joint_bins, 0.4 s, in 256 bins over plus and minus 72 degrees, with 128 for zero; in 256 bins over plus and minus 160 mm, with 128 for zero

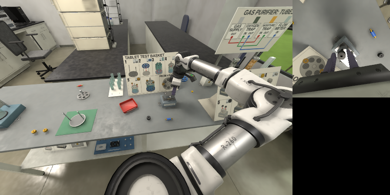R joints 67 110 -95 95 -70 84 136, 742 -169 116, 0 0 -100, -94 34 0, 34. Torso joints 601. Base. Camera 251 2 557, 70 2 -72, 3 -100 0

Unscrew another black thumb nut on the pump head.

128 129 127 128 129 127 140 0 128 128 128 128
